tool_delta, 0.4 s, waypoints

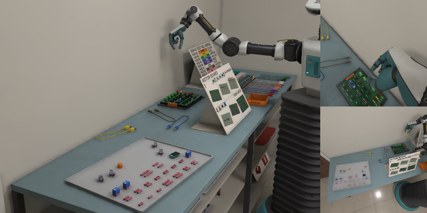R 97 385 2266, 9 92 -38, -99 11 3, 9, tips 15 30 124, 16 64 125, 7 43 74, -10 40 66, -21 39 59. Base. Camera 722, 0 31 95, 100 0 0

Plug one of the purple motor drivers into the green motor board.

R499499499500500500501t500500500i500500500m500500500r500500500l500500500 B518509504
